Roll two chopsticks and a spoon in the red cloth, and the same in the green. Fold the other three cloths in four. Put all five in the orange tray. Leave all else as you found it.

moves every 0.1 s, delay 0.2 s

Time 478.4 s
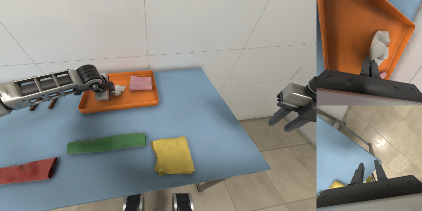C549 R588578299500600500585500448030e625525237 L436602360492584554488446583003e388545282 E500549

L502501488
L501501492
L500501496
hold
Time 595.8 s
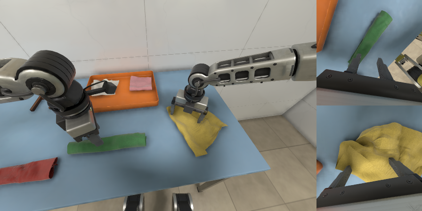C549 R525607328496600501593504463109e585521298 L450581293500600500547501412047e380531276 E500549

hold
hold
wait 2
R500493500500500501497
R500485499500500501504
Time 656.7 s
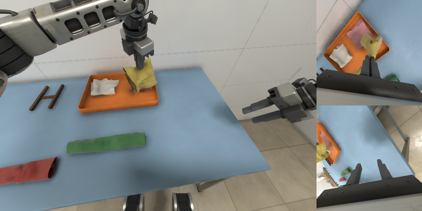C549 R572581311446582519577557472046e625528232 L474562358495596527562524425003e417521303 E500549

L477501519504510505500
L477502520504509505500
L477502520505509505500
L477504520505509505500
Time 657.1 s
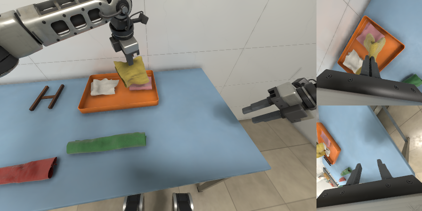C549 R572581311446582519577557472046e625528232 L465562366495594533549531419003e414521302 E500549

L479504519505509504500
L481504519505509504500
L483504518504509505500
L485505517504509505500
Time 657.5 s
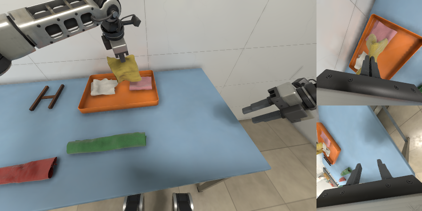C549 R572581311446582519577557472046e625528232 L455564376493591541534541415003e409522300 E500549

L487505515505508504500
L489505514504506503500
L491504513502504502500
L493504512502503502500
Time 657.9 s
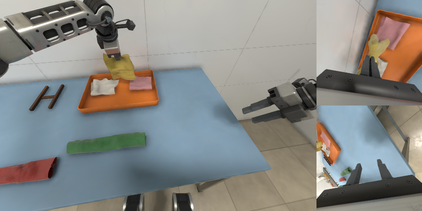C549 R572581311446582519577557472046e625528232 L449566382493588547522548415003e408523299 E500549

L493505511502502502500
L493505510502502502500
L495505509502502501500
L497504507501502501500
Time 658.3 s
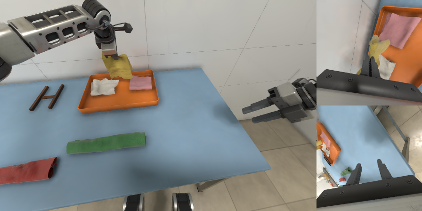C549 R572581311447582519577557472046e625528232 L445568387492586550516551415003e409524300 E500549

L498503505501501501500
hold
hold
hold
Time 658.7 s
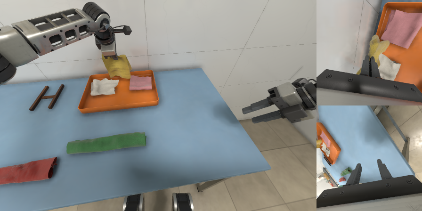C549 R572581311447582519577557472046e625528232 L444569390492585552513553416003e410525300 E500549

hold
hold
L500499500
hold
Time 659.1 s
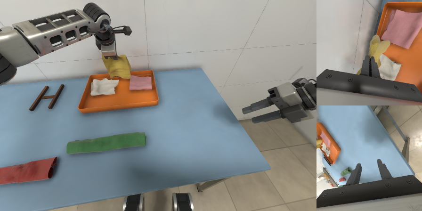C549 R572581311446582519577557472046e625528232 L444569390492585552513553416003e410526300 E500549

hold
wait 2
L499500504
L499501508
L499503511501500500500
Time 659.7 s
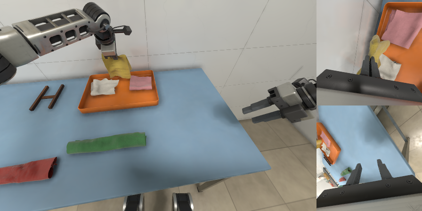C549 R572581311447582519577557472046e625528232 L444569391492585552513553416003e410525301 E500549

L499504511502500500500
L499506508
L499508505
L500510503
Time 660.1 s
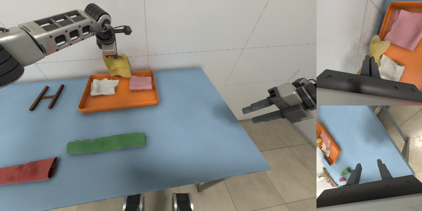C549 R572581311447582519577557472046e625528232 L443570394492584553513554417003e413526302 E500549

L500511501
L501510499
L501507496
L501505490
